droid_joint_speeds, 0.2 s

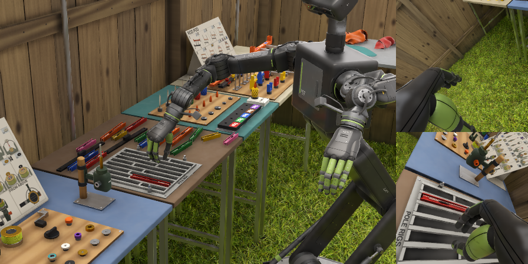R joints 75 34 -87 83 58 -50 32, 600 -112 864, 2 -3 -100, 90 44 1, 20, tips 15 29 124, 24 64 126, 6 64 125, -10 40 65, -22 40 59. L joints 48 129 -51 127 81 -55 58, 291 529 1058, 0 0 -100, -76 -65 0, 96, tips 15 12 123, 21 -106 124, 4 -106 125, -13 -107 122, -28 -104 102. Torso joints 411. Base. Camera 1011 1728 1753, -26 -88 -39, -96 28 1

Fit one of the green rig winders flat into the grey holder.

[-0.07, 0.64, -0.03, 0.81, -0.48, -0.25, 0.89, 0.79, 0.000, 0.000, 0.000, 0.000, 0.000, 0.000, 0.000, 0.000, 0.000, 0.000, 0.000, 0.000, 0.000, 0.000, 0.000, 0.00, -0.01, -0.01, -0.01, -0.01, 0.01, 0.00, 0.00, 0.000, 0.000, 0.000, 0.000, 0.000, 0.000, 0.000, 0.000, 0.000, 0.000, 0.000, 0.000, 0.000, 0.000, 0.000, 0.003, 0.000, 0.000, 0.00]
